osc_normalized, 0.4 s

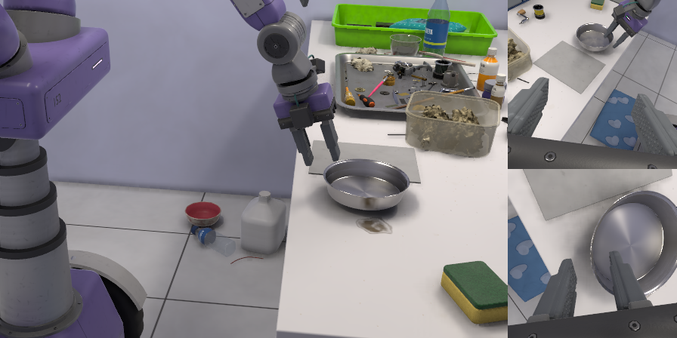R 598 -53 71, 35 6 -93, 93 -17 34, 39. L 495 298 264, 39 -76 -52, -90 -43 -5, 94. Camera 576 -1109 551, -8 89 -44, 99 11 3

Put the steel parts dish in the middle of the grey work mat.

[0.019, -0.036, -0.071, 0.000, 0.001, -0.020, 0.17, 0.000, -0.001, 0.000, 0.000, 0.000, 0.000, -1.00]
